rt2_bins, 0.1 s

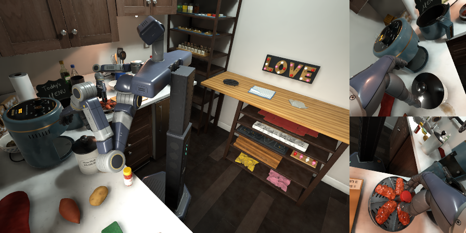R 559 -122 100, 0 1 -100, -64 77 1, 34, tips 15 22 124, 24 71 125, 6 71 125, -10 40 66, -22 40 59. L 270 373 282, 0 0 -100, -100 0 0, 96, tips 15 12 123, 21 -106 124, 4 -106 125, -13 -107 122, -28 -104 102. Base. Camera -386 853 818, 28 -78 -56, -93 -37 5

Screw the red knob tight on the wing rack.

0 128 128 128 128 128 128 181 128 130 128 128 126 128 128 126 128 128 128 128 128 128 128 128 128 128 128 128 128 0 128 128 128 128 128 128 128 128 128 128 128 128 128 128 128 128 128 128
